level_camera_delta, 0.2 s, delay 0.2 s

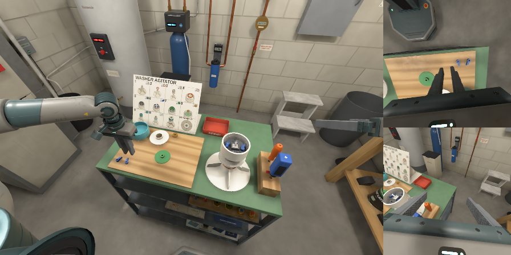R 487 358 371, -18 63 75, 98 11 14, 128. L -284 577 414, 0 100 -1, -98 0 20, 22. Base. Camera 705, 0 71 70, 100 0 0

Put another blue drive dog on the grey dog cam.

R500500500 L450564501501492501500 B500500500
